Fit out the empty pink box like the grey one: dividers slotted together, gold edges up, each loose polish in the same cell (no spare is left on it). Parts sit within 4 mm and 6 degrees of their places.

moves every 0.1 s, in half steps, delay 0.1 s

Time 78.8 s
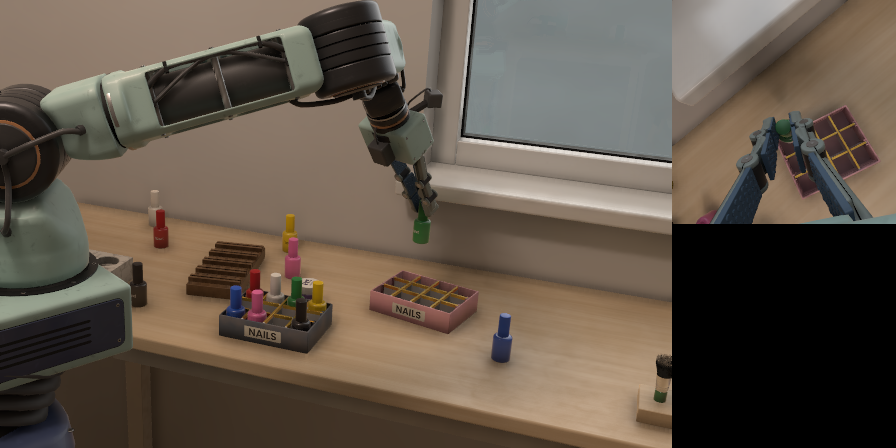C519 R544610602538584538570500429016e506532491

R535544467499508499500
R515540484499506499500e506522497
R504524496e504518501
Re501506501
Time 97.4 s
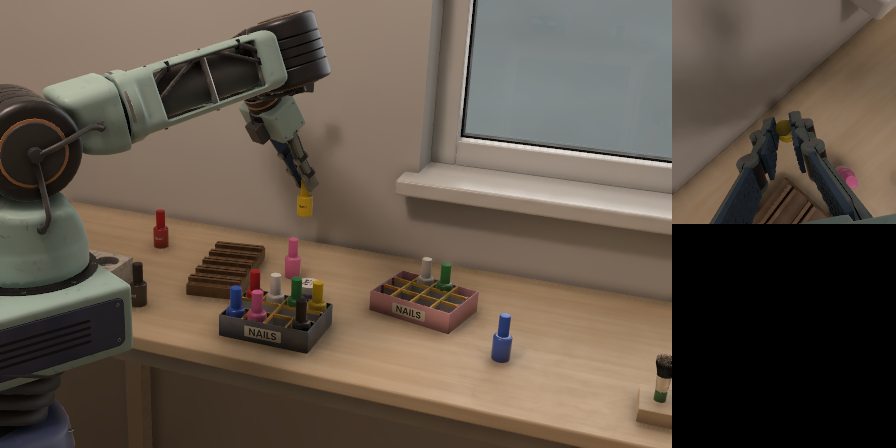C519 R494612643540584536567500426016e488540536

R585486435500532500500e525484460
R587494434499530499500e524490462
R585498432499530499500e522492463
R585500432499532499500e521496464
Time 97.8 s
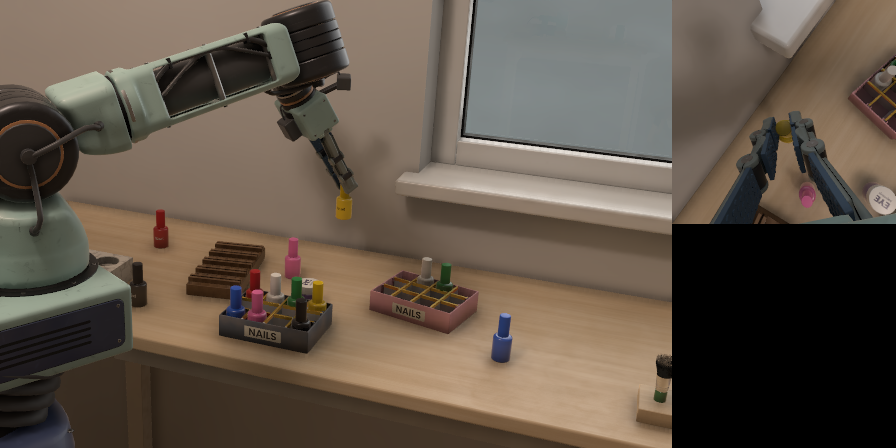C519 R512609629547584526548500412016e493536527

R587500431500532500500e519496466
R585502433500532500500e517498469
R587500431500532500500e515498470
R585500432497532500500e512502476
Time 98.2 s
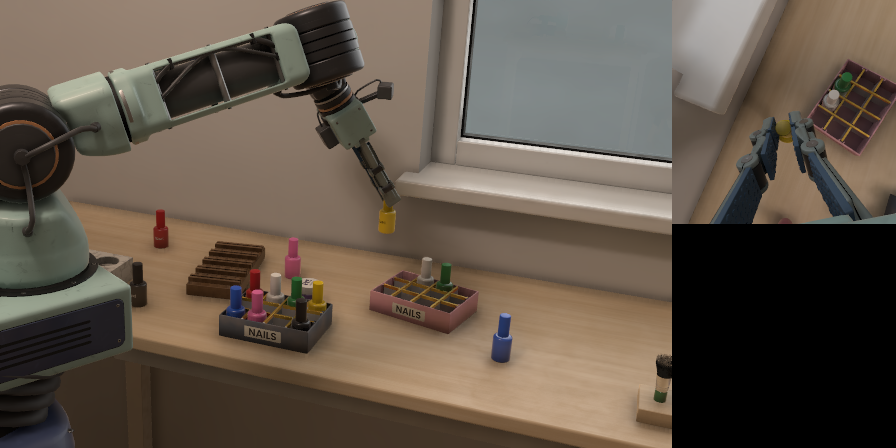C519 R531609614552584514525501403016e498535519

R584498434499530499500e512502476
R583500435500530500500e511502477
R583500433500530500500e511506480
R574502441499528499500e508512486
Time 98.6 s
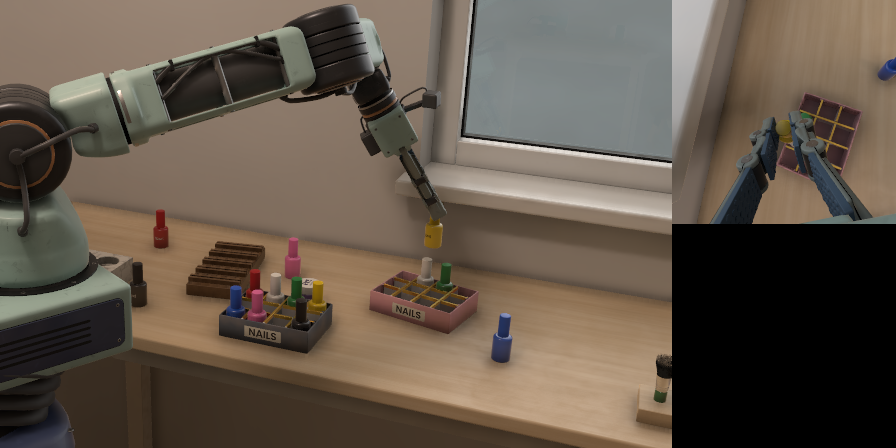C519 R549609599553585502503500400016e500535513

R559510454499522499500
R536518471499516499500
R517514486
hold
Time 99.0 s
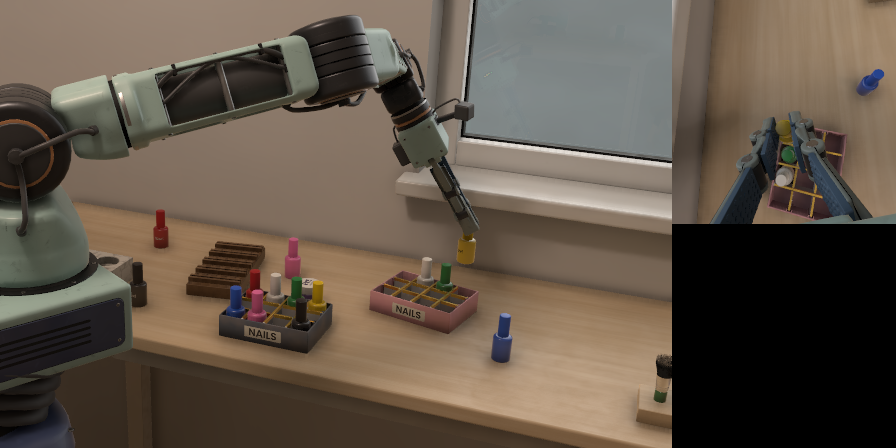C519 R560612590553584493487500401016e502538512

hold
hold
hold
R500518500
R501538501
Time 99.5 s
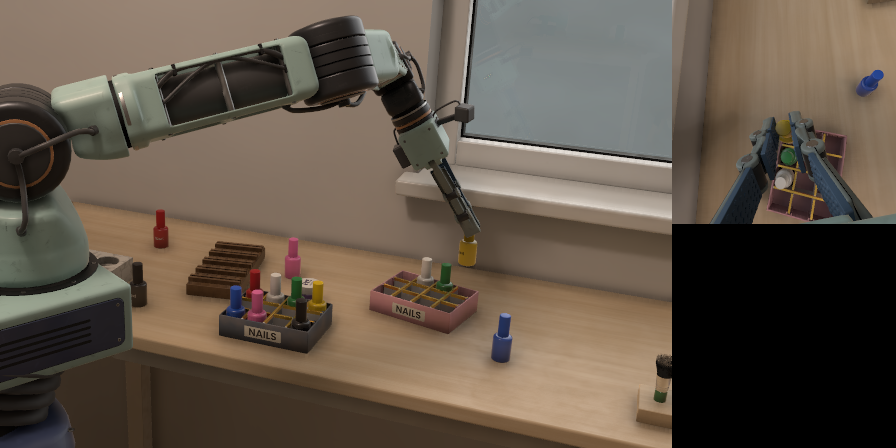C519 R560612590553584493487500401016e502538512

R501548501
R500546500e504528501
R500540500
R500540497
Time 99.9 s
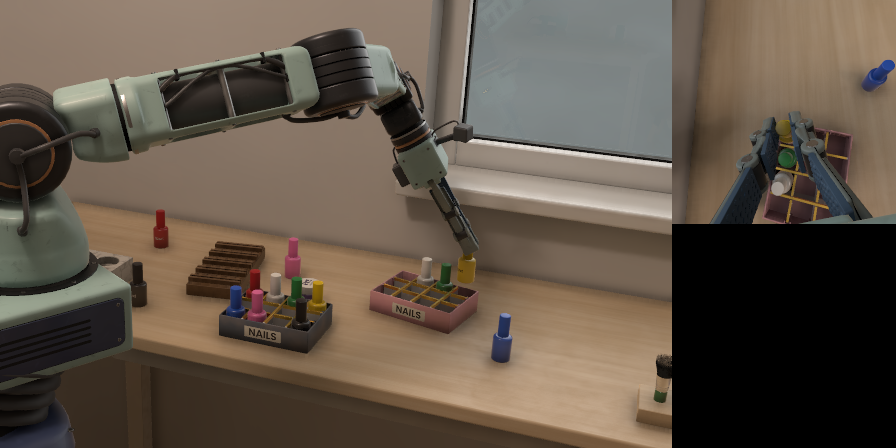C519 R561621590553584493487500401016e502543513

R500536500
R499532501
R500530500
R500526500
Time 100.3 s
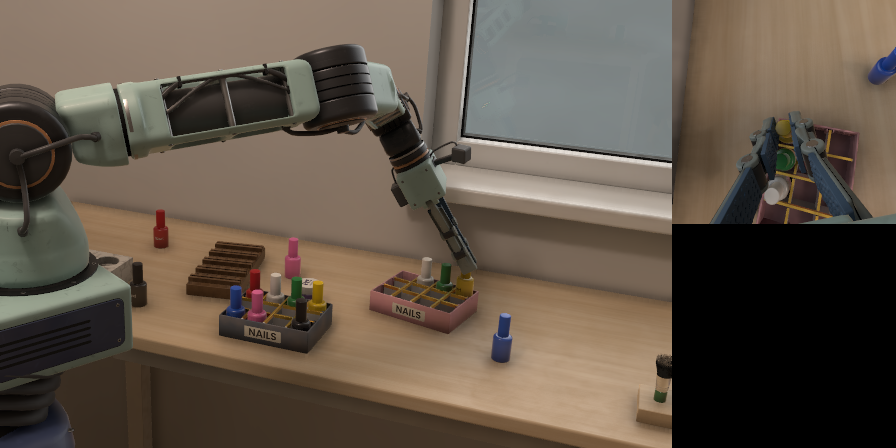C519 R561629590553584493487500401016e503547514

hold
R497504500
hold
R500500500
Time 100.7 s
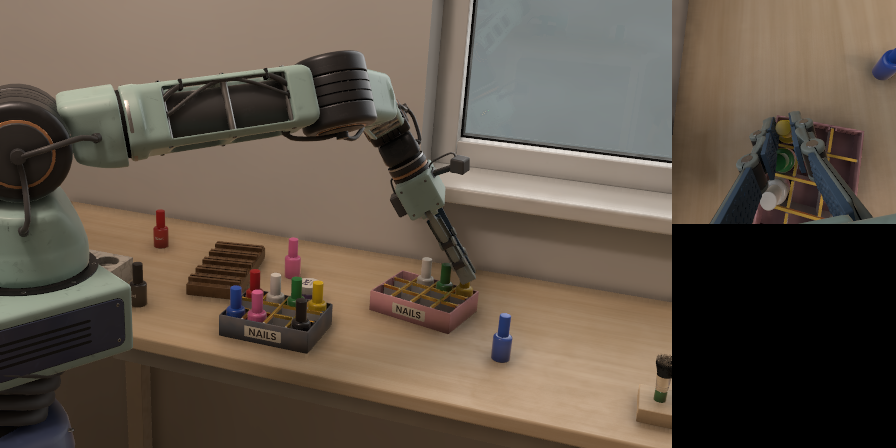C519 R561633590553584493488500401016e503548514

R500500500499500499510
R500500500499500499506
Re501506496
hold
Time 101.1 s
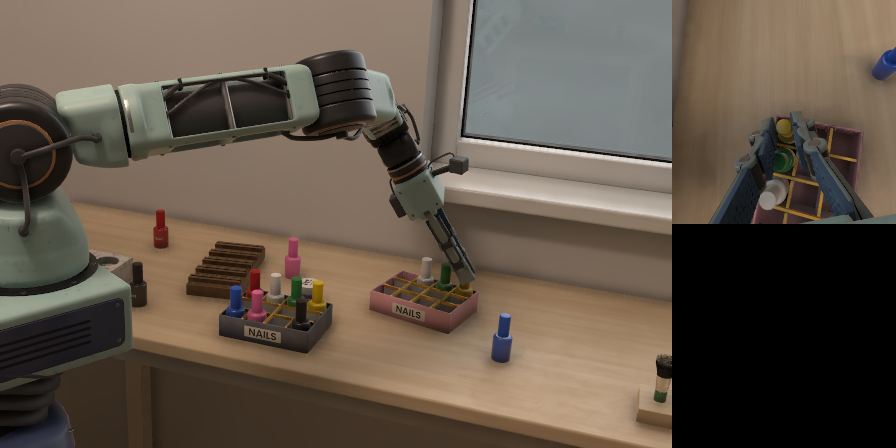C519 R561633590554584493488499401022e502548515

R500498500
R500476500
R494454503500496500518
R463452517501486501500
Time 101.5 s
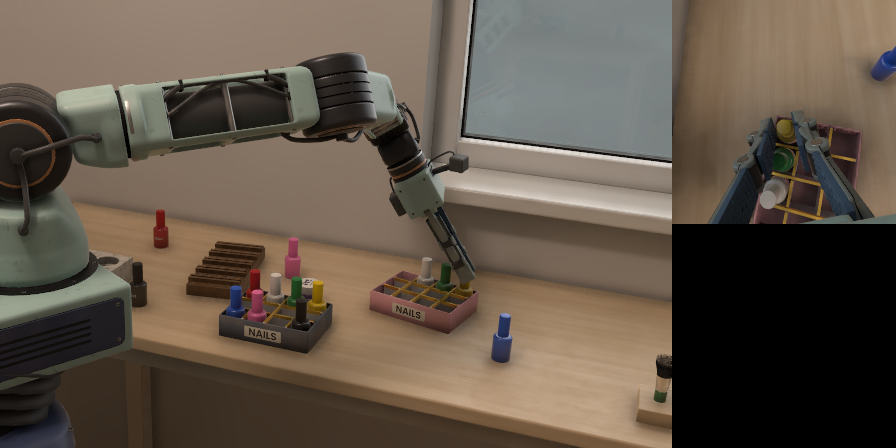C519 R561631590554584493488499401022e503548514

R427468532501474501500e501466482
R407484541500468500500e500476489
R400494542500468500500e497482497
R400498545500468503500e496488504
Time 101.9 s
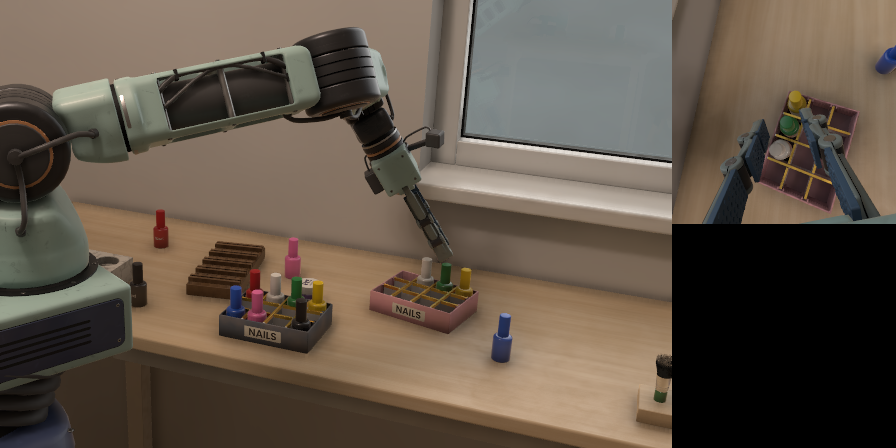C519 R547623596554584502504500400040e503541511

R399500544500468503500e493490513
R397500545499468501500e492492514
R399500544500468500500e490494519
R402500544500468503500e490494519
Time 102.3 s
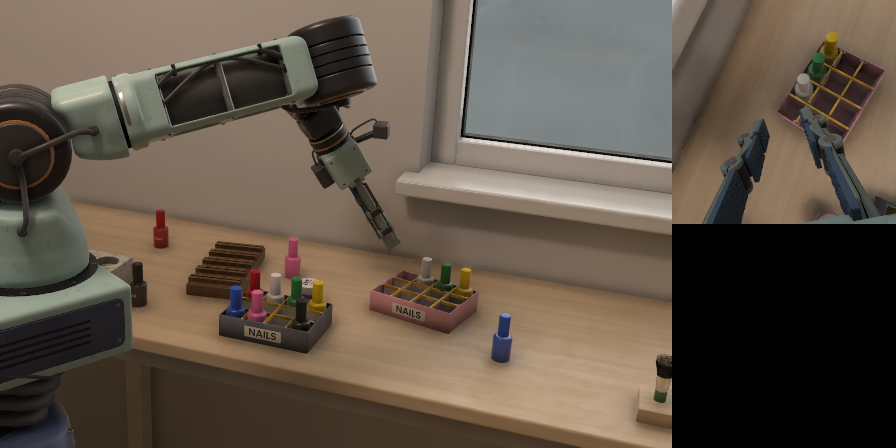C519 R525623606552584515528499404040e501538513

R399500544500466503500e489496523
R397500545500466503500e488496524
R399500544500468500500e485500530
R400498542500470500500e482500533
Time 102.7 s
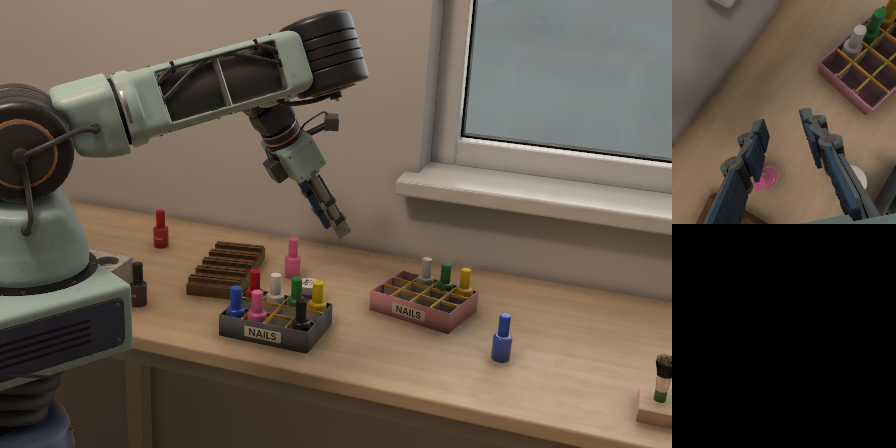C519 R503623616546585527552500414040e499537519

R396500544500468503500e481502534
R399500544500468503500e481506534
R397500542499466501500e478506537
R399500541499466501500e475504537
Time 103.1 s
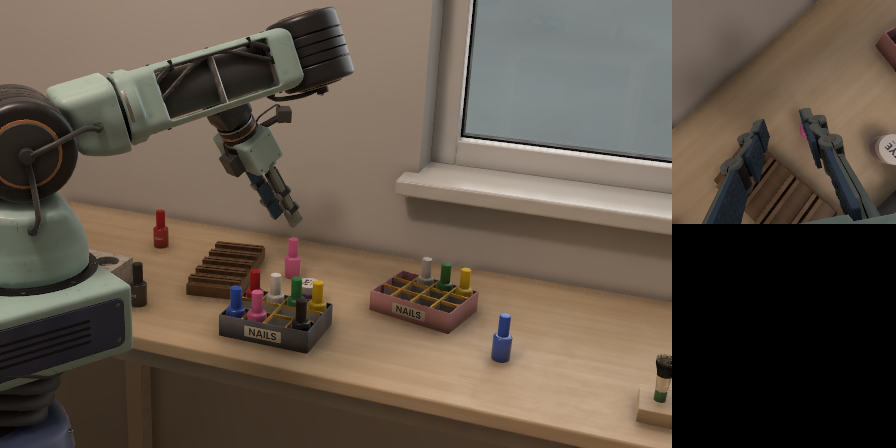C519 R480623625538585537570500429040e494538527

R397500542501468501500e472506540
R397500542501468501500e469510543
R396500544499466501500e468510541
R400500542499466501500e465510541
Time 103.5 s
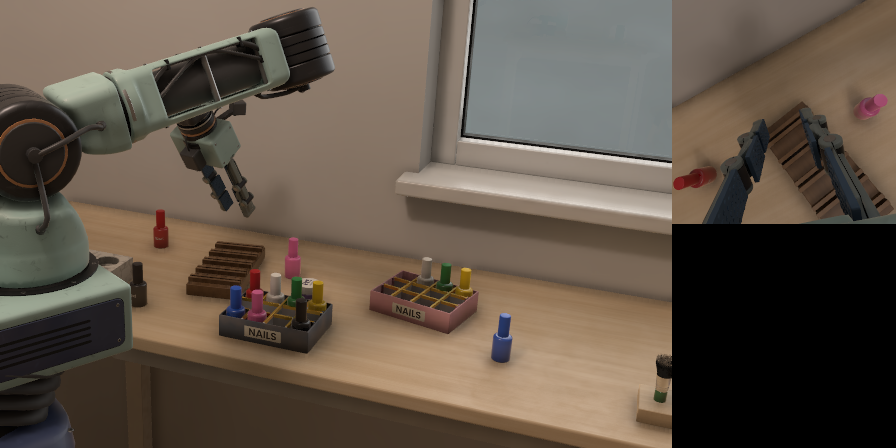C519 R458623634527585545586500448040e488539536

R400500542501468501500e464510540
R401500541501468501500e462510539
R407500538500470500500e462510536
R425498531499476501500e469512529
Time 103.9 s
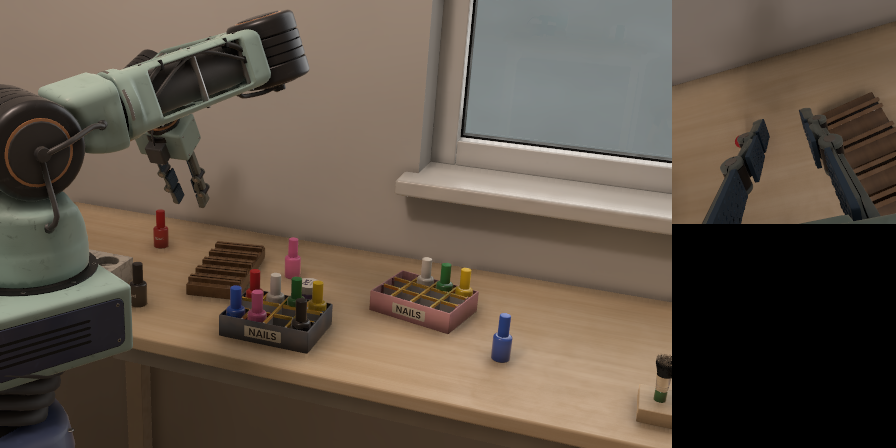C519 R436623644515586549596500471040e479541545

R447500520500484503500
R476500510501492501500
R494500503
hold
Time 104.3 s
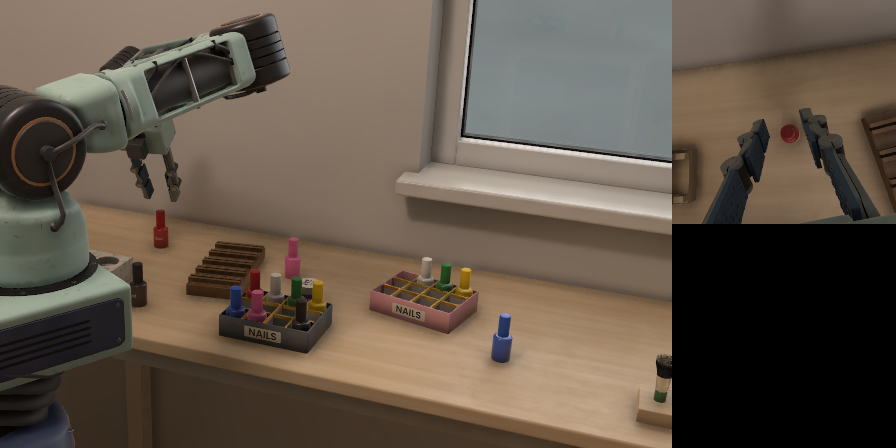C519 R424623649509586551599500483040e474543550

hold
R500500500
R500502500
R499514499
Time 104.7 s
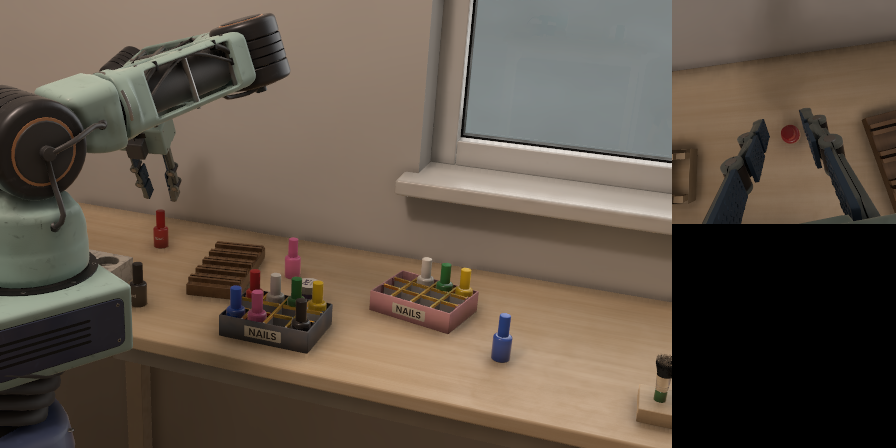C519 R424623649508586551599500484040e474543550

R500528497
R499536499
R499536499e499522504
R500534497e499524504
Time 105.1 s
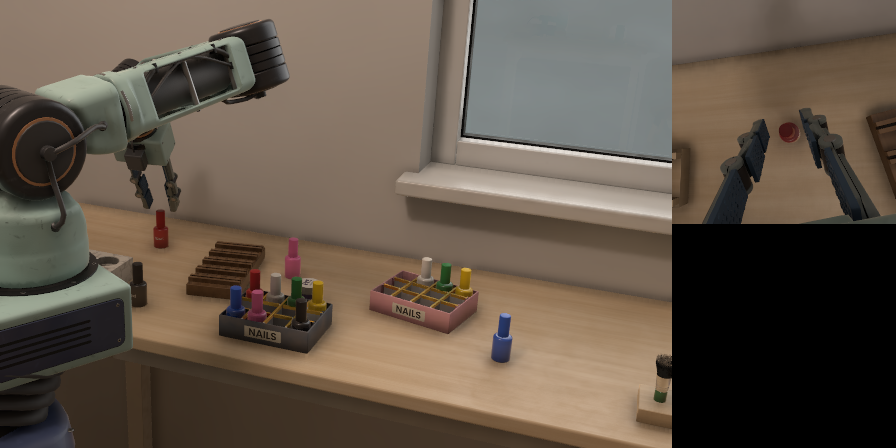C519 R424629649508586551599500484040e474545550

R501528499e500518503
R500516500e501512501
hold
hold
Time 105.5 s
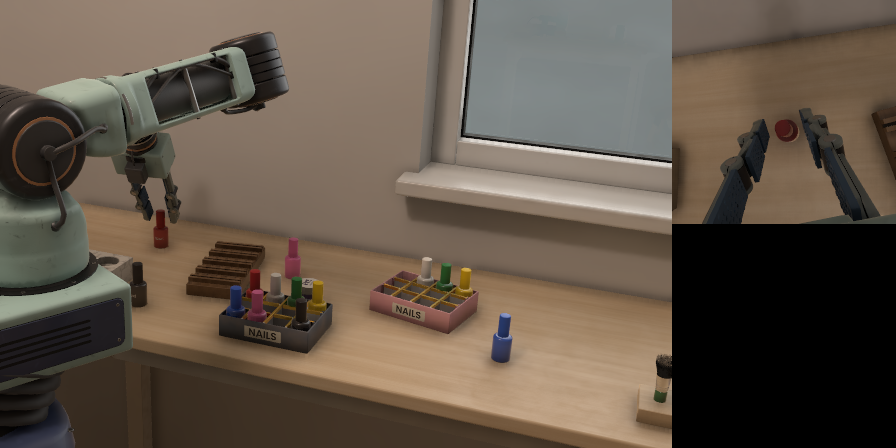C519 R424634648508586551599500484040e474549551

R500500500500500500460
hold
hold
hold
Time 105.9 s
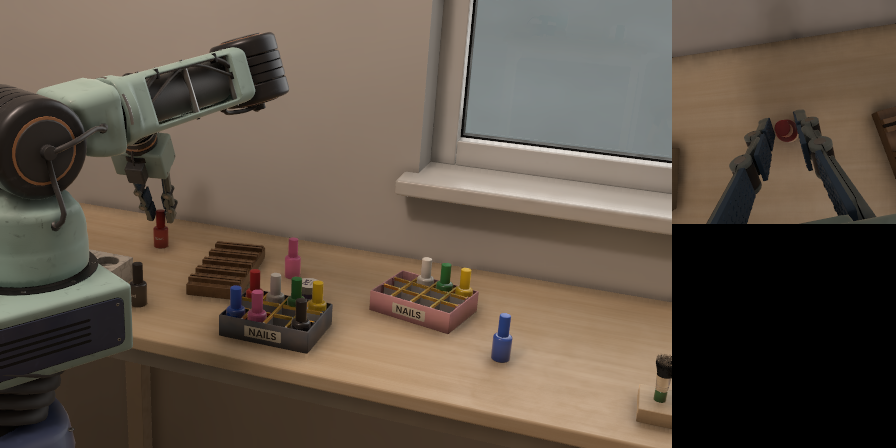C519 R424634648508586551599500484020e474549551

hold
hold
R500496500
R500484500
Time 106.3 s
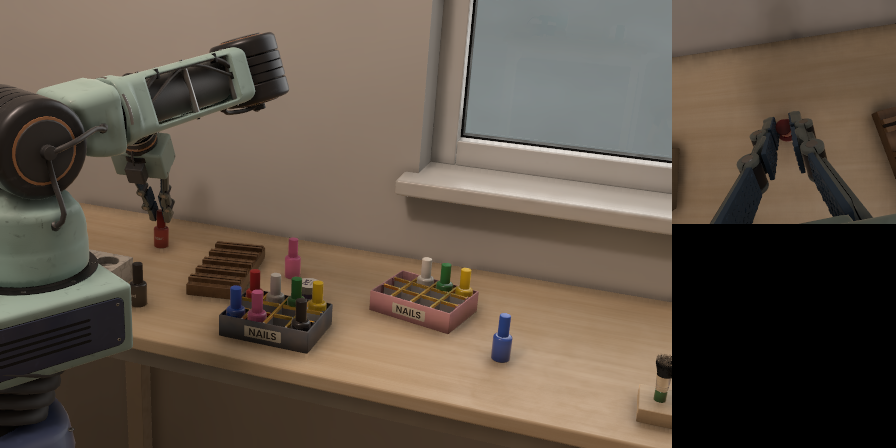C519 R424634648508586551599500484015e474549551

R500468500
R500458500
R500460500
R500476500
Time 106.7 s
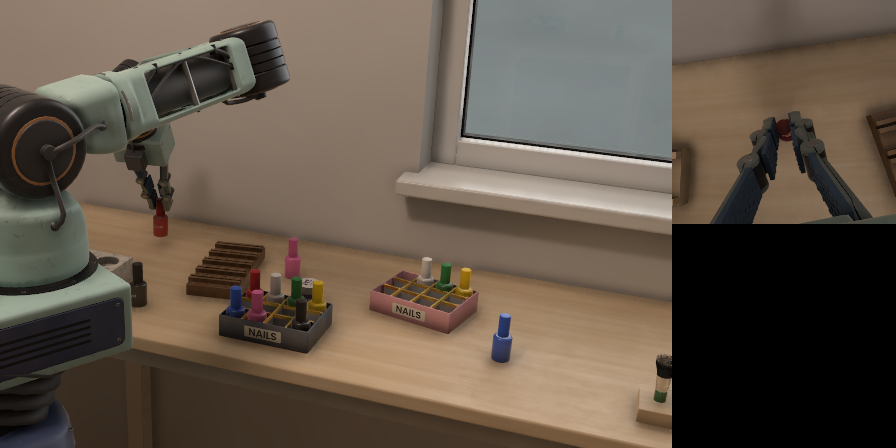C519 R424627648508586551599500484015e474545550

R500492500e503500497
Re504510499
hold
hold
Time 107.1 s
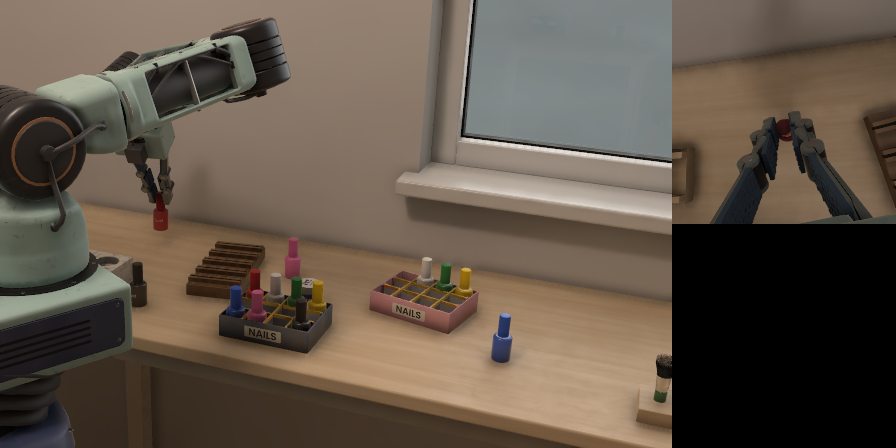C519 R424625648508586551599500484015e474544550

R506476497500502500500
R514450494500504500500
R537434485500506500500
R562434477500510500500e535462459
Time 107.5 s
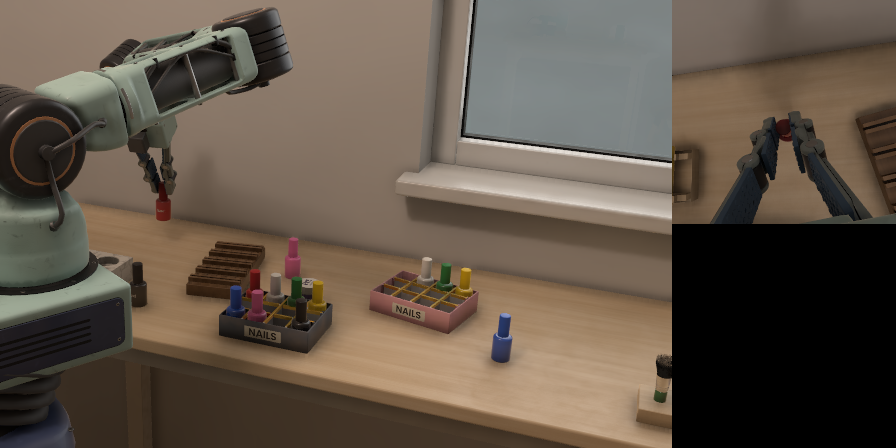C519 R426618647509586551598500482015e475541549

R586448469500510500500e547470446
R599466462500510500500e554476436
R603484461500510500500e552488439
R606494461500510500500e549492436
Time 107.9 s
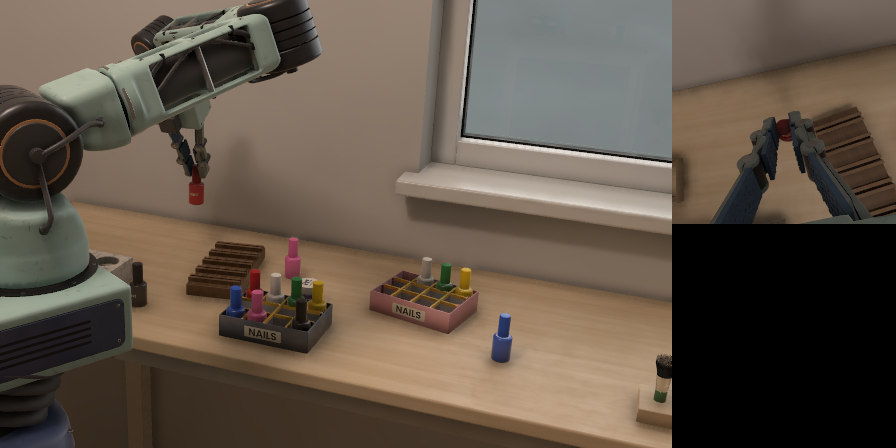C519 R445608640513585550597500474015e485534537

R603500461499510501500e543496439
R603500461499510499500e539494437
R606500461499512499500e536496437
R603500461500512500500e533500437
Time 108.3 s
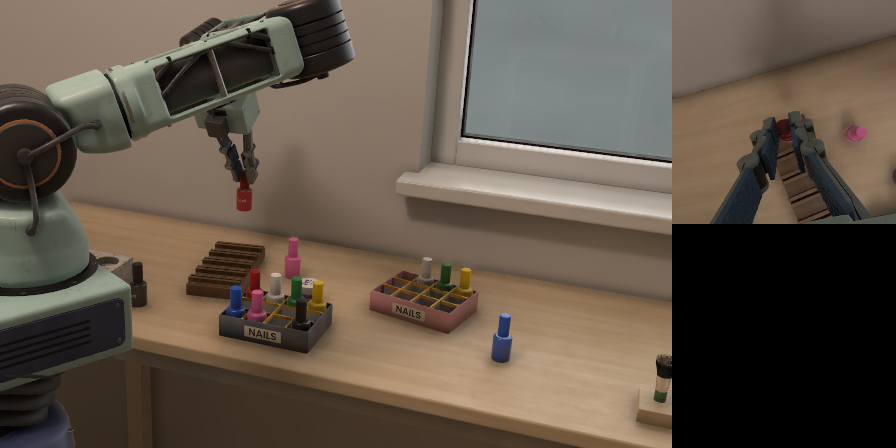C519 R468608631517586549594500467015e495532523

R603500461500510500500e529500439
R604500459500510500500e526500436
R604500459500510500500e522502440
R603500461499510499500e519506446
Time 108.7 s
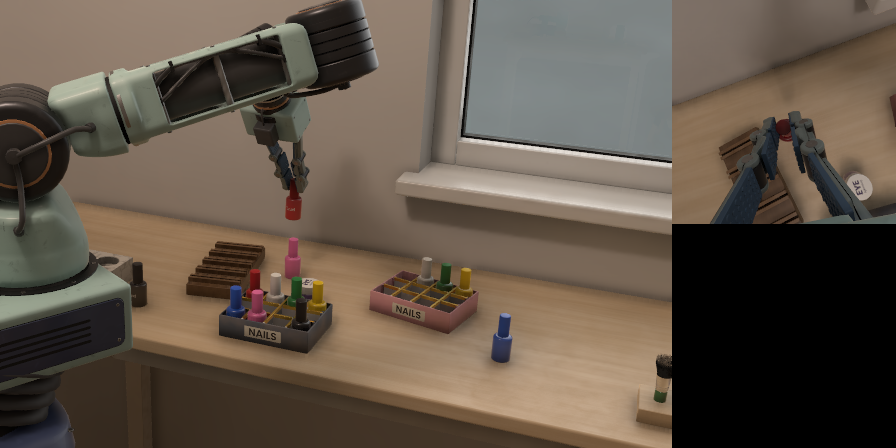C519 R490608622520586548592501460015e502532509

R606500461499512499500e516506449
R604500459500512500500e514506452
R603500461500510500500e512508453
R604500459501510499500e511510457
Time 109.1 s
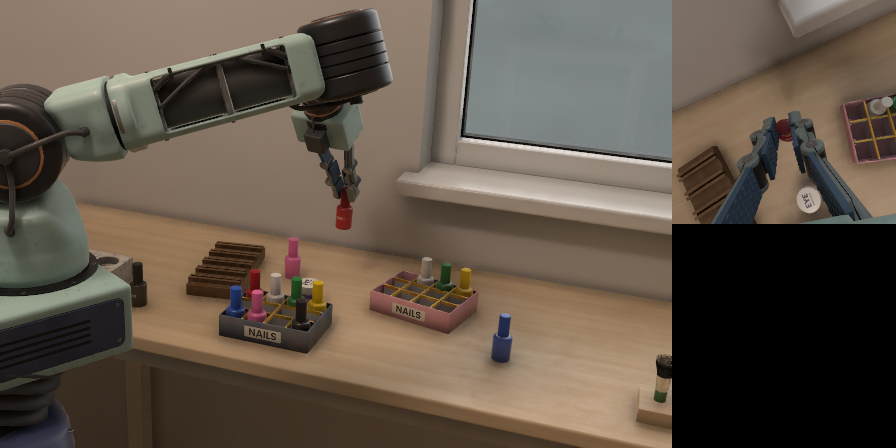C519 R513608613524586545588500452015e505534497

R600500461501510499500e508508463
R594502463499510499500e507512470
R572510472499508499500
R545518482
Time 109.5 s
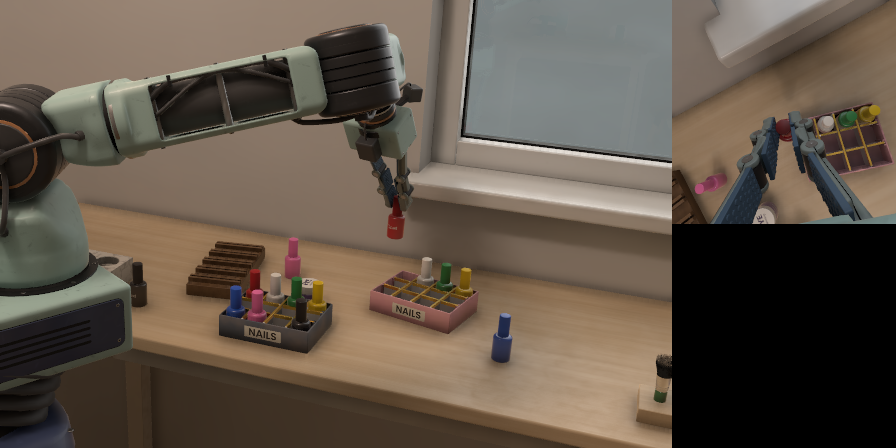C519 R534608605527586543584500446015e507536489

R523514491501504499500
hold
hold
hold
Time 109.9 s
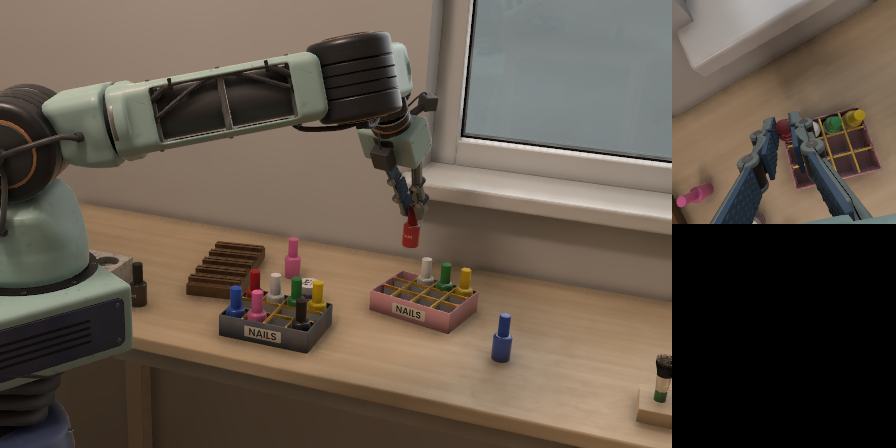C519 R538611603529585543583500445015e508538487

hold
hold
R499520499
R499542499
R500550500e506530503
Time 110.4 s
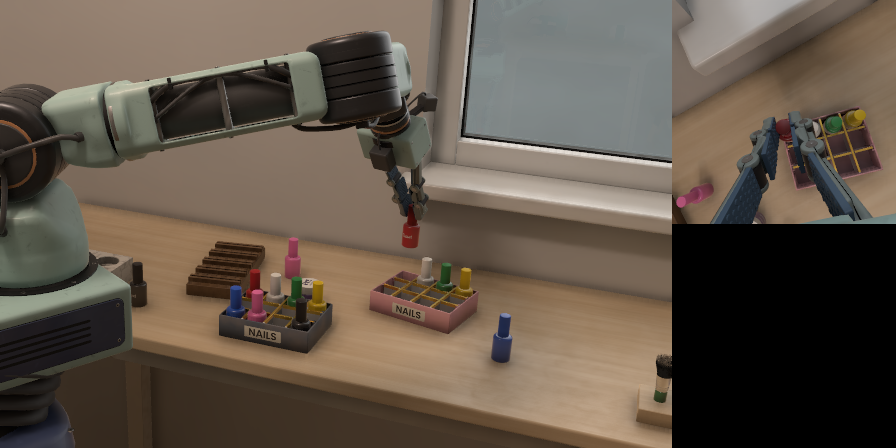C519 R538612603529585543583500445015e508538488

R500546500
R499544499
R500540500
R500538500
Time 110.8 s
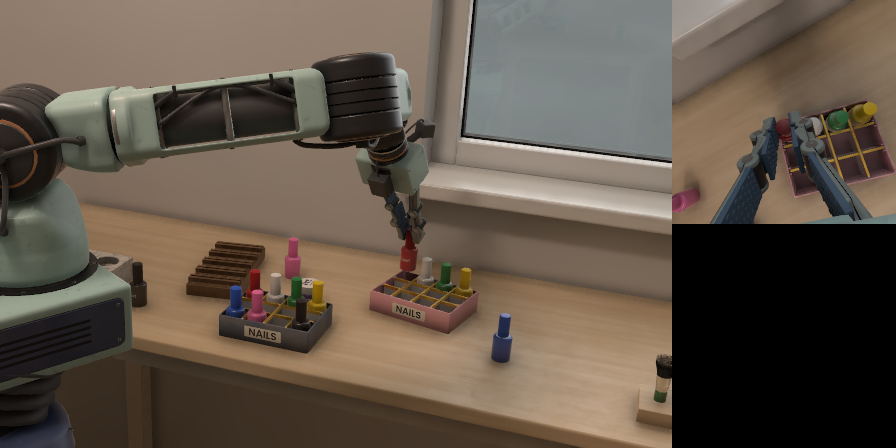C519 R538623603529585543583500445015e509544488

R501536499
R501530499e501518501
R499528499e501518501
R499516499e501512501
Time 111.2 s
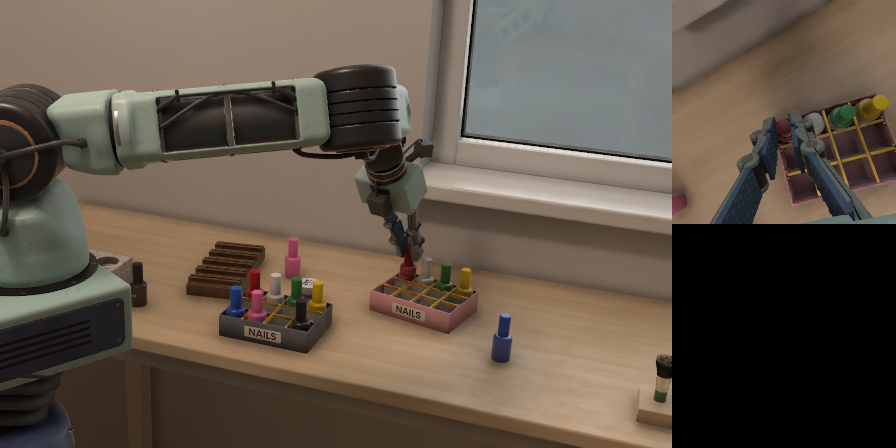C519 R538630603529585543583500445015e509548489

hold
R500498500
hold
R500500500500500500510
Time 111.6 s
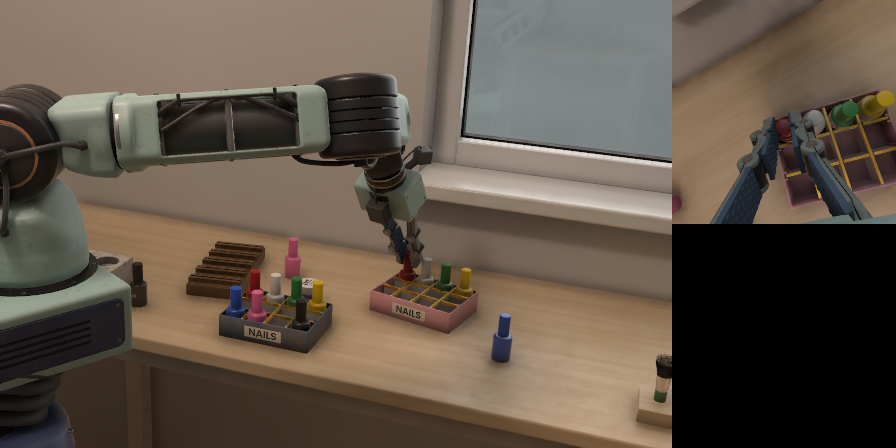C519 R538633603529585543583500445015e509549489

R500500500500500500507
hold
hold
R500496500
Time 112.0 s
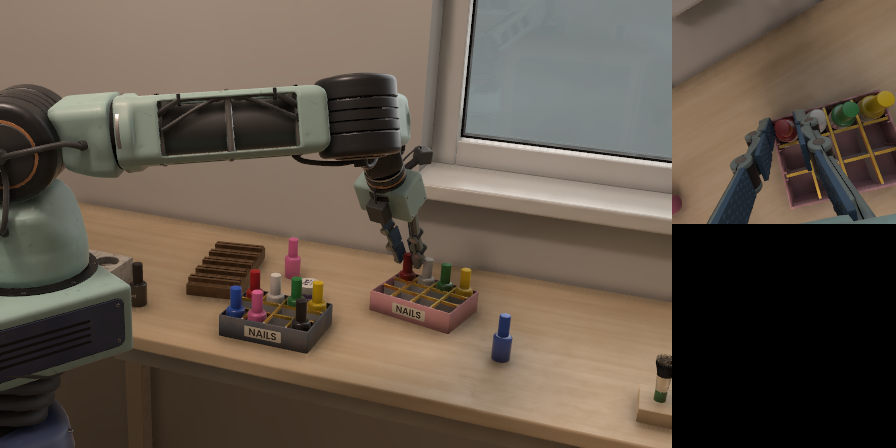C519 R538633603529585543583500445025e509549489

R500476500
R492454503500500500517
R459452513e496472504
R424468524500498500500e495478517
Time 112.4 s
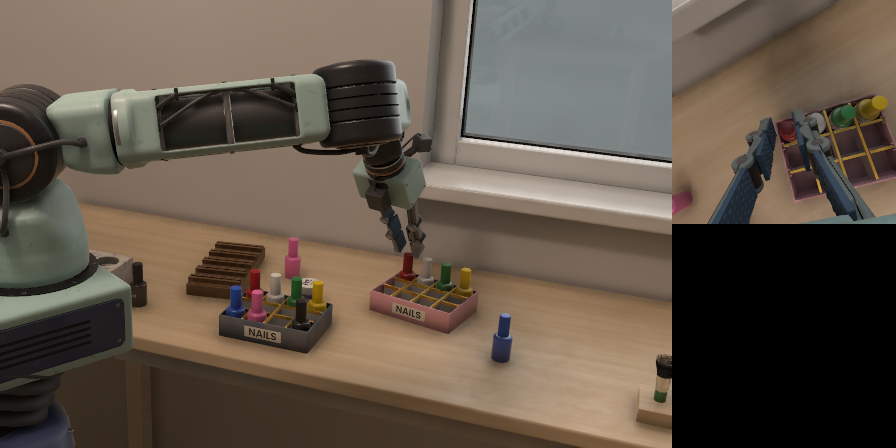C519 R537626603529585543583500444027e509546489

R401486529e493482530
R396494532499496501500e491484541
R394498534e489490545
R393500532500498500500e488494550
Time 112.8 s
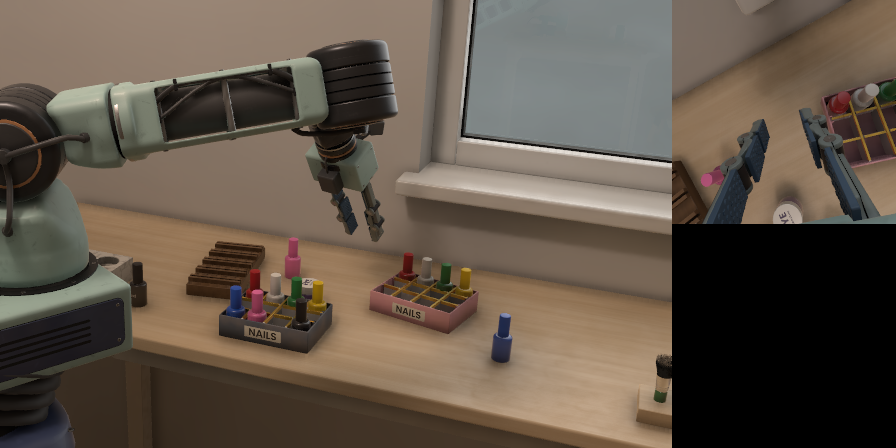C519 R515623610528586544584500446040e508541495

R396500532500498500500e486496551
R404500529500496500500e485496550
R421500524e485498544
R445498516e489500531
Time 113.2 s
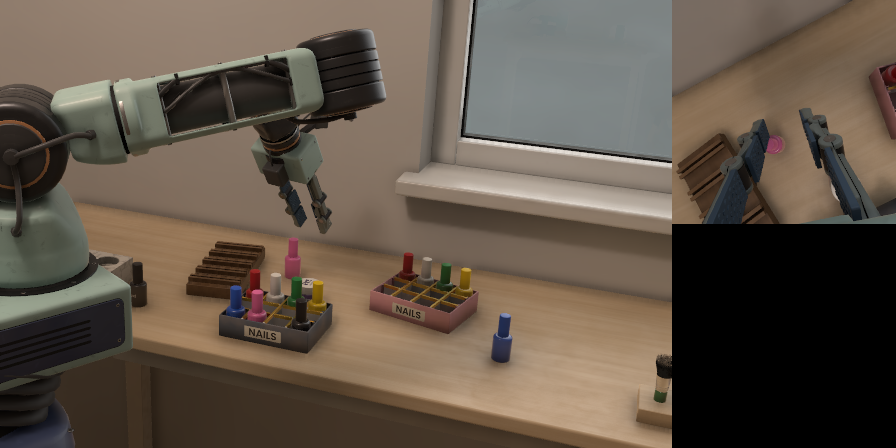C519 R494623617527585545585500448040e505540506

R473498507
R492500503
hold
hold
R500514497
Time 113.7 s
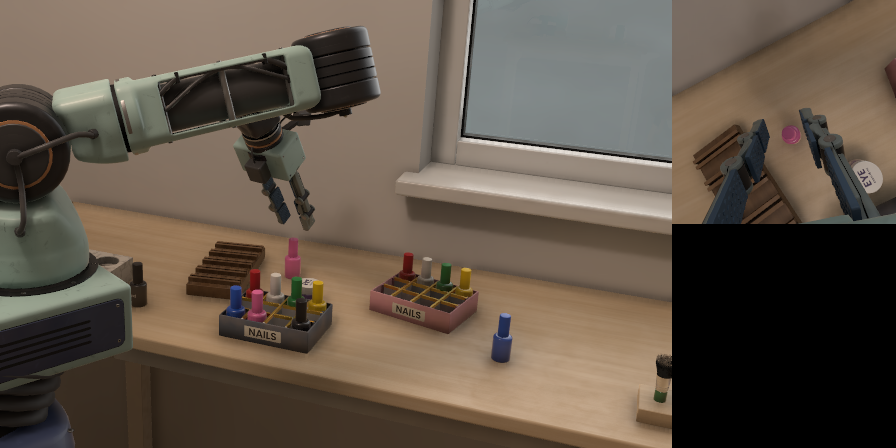C519 R488623619527585545585500448040e503540510

R500528497
R499536499
R499536499e502526507
R499532499
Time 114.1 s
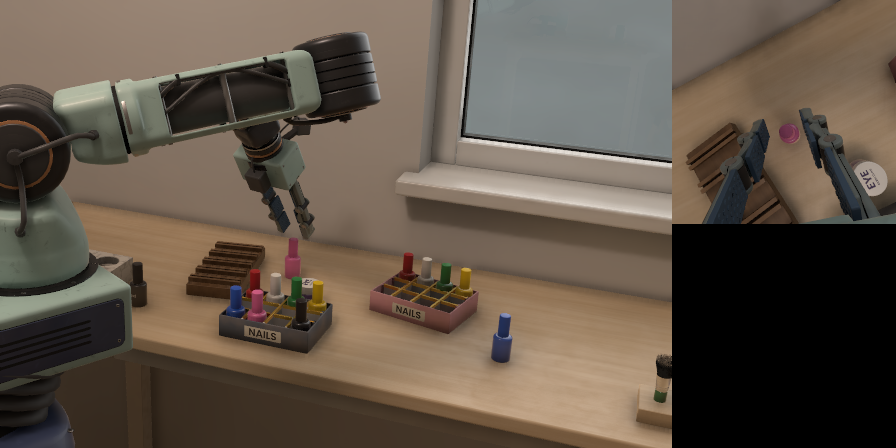C519 R488628618527586544585500448040e503542511

R499528499
R500516500
R500506500
hold
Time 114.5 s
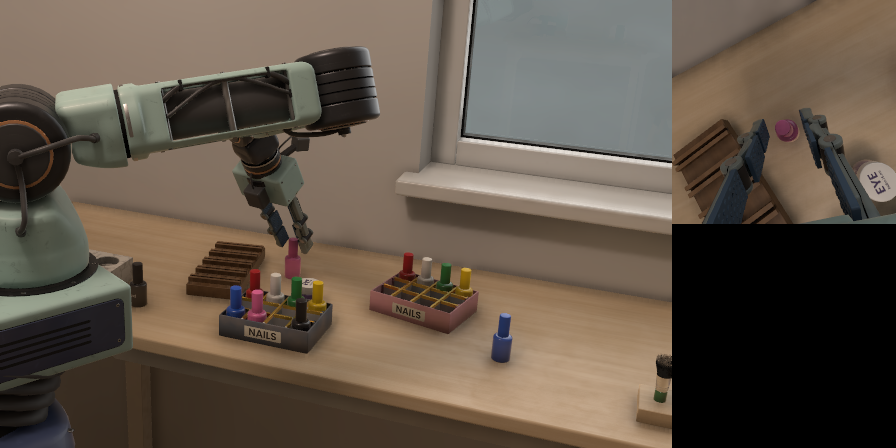C519 R488634618527585545585500448040e503546512

R500500500499500499460
hold
hold
hold
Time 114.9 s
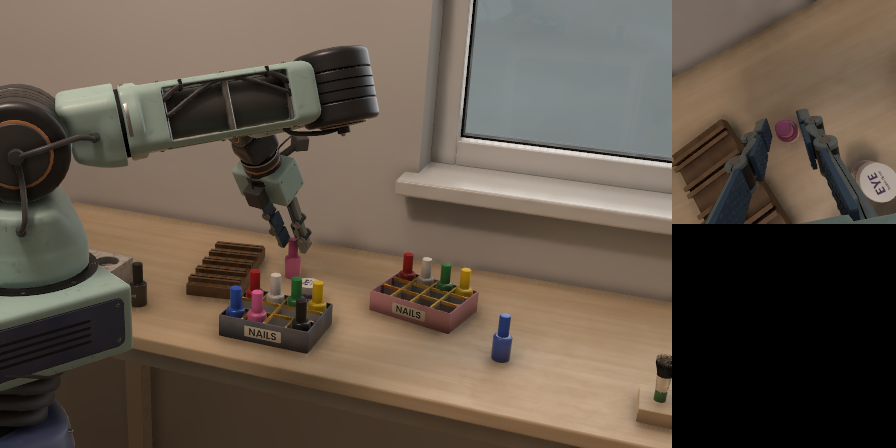C519 R488634618527586544585500448028e503546512

hold
hold
R500496500
R500482500
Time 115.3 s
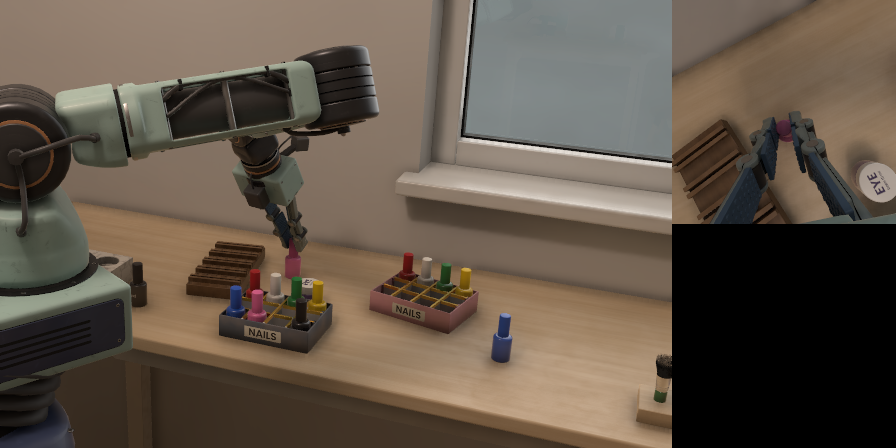C519 R488634618527586544585500448016e503546512

R500468500
R500460500e501482490
R500462500
R500474500
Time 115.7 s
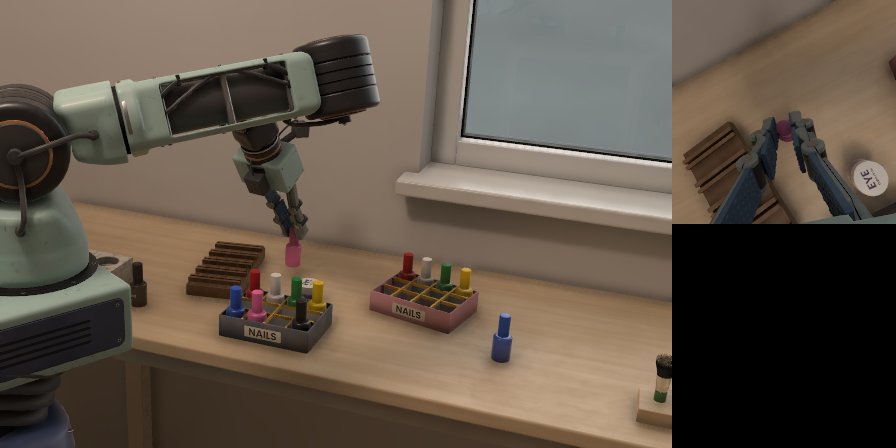C519 R488627618527586544585500448016e503543511

hold
hold
hold
R503478497501502501500
R511454491501506501500
